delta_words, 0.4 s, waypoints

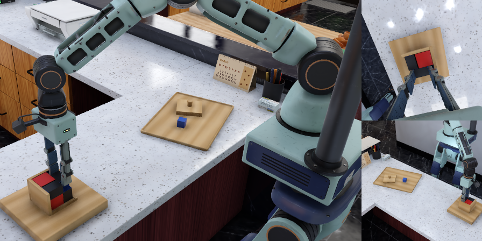R -265 683 835, 0 100 1, -76 -1 65, 41. Base. Camera 793, 4 52 86, 100 -7 0

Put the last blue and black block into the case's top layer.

R down 1 tipaway 0 open 15 B500500500
